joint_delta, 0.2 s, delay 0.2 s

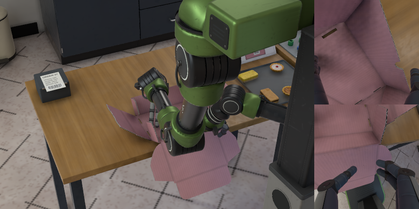R joints -45 -16 117 -1 -66 137, 372 -21 862, 35 -28 -89, -22 -95 21, 44, tips 0 -31 146, 12 30 146, -12 30 147. L joints -13 16 74 32 -45 139, 642 30 829, 17 -16 -97, 73 -64 23, 126, tips 0 101 128, 12 -102 129, -12 -102 129. Torso joints 676. Base. Camera -667 764 2009, 69 -38 -62, -49 -87 -1

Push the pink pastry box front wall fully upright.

R476496435466580522501t500500500i500500500m500501500 L501505461523529469500t500502498i500500500m500500500 B500500500
